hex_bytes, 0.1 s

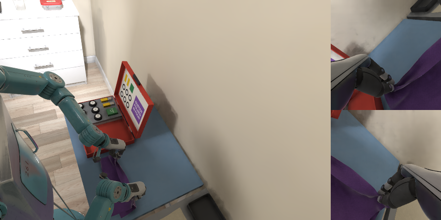R 14 913 346, 0 100 0, 89 0 45, 0, tips 14 36 125, 22 48 125, 5 48 125. L -86 914 533, -1 100 0, -89 -1 -45, 0, tips 15 -38 125, 24 -48 125, 5 -49 124. Base. Camera 986, 12 72 68, 99 -16 0

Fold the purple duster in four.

80B89D87D800800800FFF8008008008008008008008008007F3768884800800800FFF800800800800800800800800800800800800
